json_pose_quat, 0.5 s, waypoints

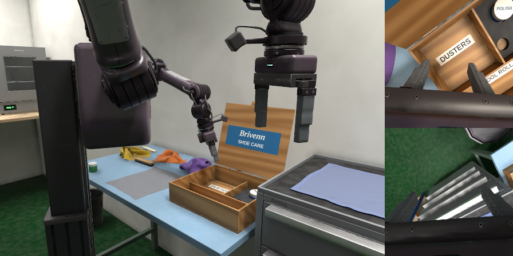R 310 -438 422, 0 0 -100, 0 100 0, 110. L 446 214 154, 28 -6 -96, -18 -98 1, 65. Base. Camera 28 -846 523, 28 94 -21, 96 -29 0
{"right": {"position": [0.310, -0.438, 0.422], "rotation": [0.001, 0.000, -1.000, -0.002], "gripper": 0.110}, "left": {"position": [0.446, 0.214, 0.154], "rotation": [0.019, 0.986, -0.090, 0.141], "gripper": 0.065}, "base": [0.000, 0.000, 0.000]}

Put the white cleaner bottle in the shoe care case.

{"right": {"position": [0.309, -0.437, 0.423]}, "left": {"position": [0.425, 0.318, 0.156], "rotation": [0.046, 0.954, -0.175, 0.240], "gripper": 0.062}, "base": [0.000, 0.001, 0.000]}
